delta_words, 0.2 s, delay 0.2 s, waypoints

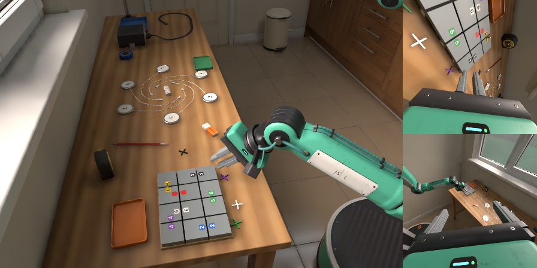R 323 139 978, -55 42 -72, -83 -30 46, 110. L 18 546 529, -64 72 27, -63 -69 35, 14. Camera 612, -3 65 76, 100 5 0

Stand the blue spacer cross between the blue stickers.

R away 1 tipaway 0 L right 40 down 10 away 20 tipnear 21 cw 39 tipleft 18
